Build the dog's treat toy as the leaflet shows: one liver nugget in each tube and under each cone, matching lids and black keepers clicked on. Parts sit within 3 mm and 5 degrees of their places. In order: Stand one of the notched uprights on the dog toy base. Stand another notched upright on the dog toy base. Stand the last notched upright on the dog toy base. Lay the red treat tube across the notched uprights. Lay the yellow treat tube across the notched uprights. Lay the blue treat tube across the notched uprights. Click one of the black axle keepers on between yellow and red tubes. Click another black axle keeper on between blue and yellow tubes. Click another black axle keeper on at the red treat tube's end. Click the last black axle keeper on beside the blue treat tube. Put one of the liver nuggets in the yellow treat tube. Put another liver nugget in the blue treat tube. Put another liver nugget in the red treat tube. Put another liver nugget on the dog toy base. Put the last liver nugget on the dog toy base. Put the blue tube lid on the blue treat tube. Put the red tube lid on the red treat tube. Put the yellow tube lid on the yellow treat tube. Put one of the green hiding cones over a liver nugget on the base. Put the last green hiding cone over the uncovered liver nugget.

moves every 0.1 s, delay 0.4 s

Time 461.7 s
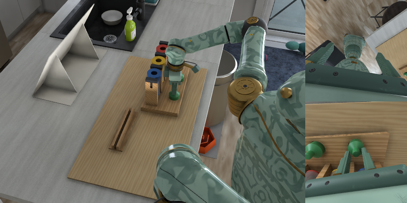C546 R524750510500600501493501400029e591670503 L510676324501600499461501592110e567633281

R504448486e508479491
R504448485e506478490
R504448485499500499500e505480491
R503449485e503489495
R503456487e501499499
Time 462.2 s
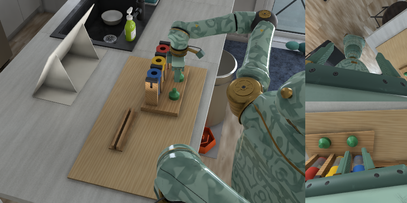C546 R525726505499600501493501400029e596661500 L511676324501600499461501592110e567633282

R503466487499500500540e499505502
R504478486499500500540e499509504
R504488484500500500540e499511505
R505499483500500500518e499511504
R504506484e500509503
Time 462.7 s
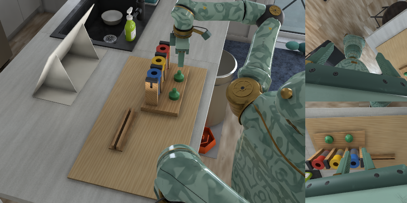C546 R527701498500600501493501400029e599654496 L511676324501600500461501592110e567633282

R503511488e500509502
R502512492
R501508496
hold
hold
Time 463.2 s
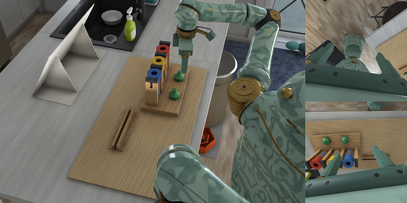C546 R529699490499600501493501400080e599659498 L511676324501600500461501592110e567633281

hold
hold
hold
hold
hold
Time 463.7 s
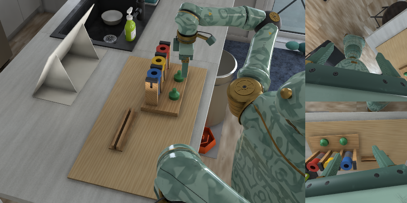C546 R529702488499600501493501400080e599661499 L511676324501600500461501592110e567633282

hold
hold
hold
hold
hold
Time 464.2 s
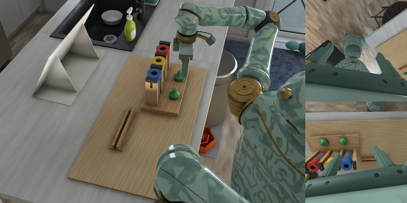C546 R529702488499600501493501400080e599661499 L511676324501600500461501592110e567633282

done
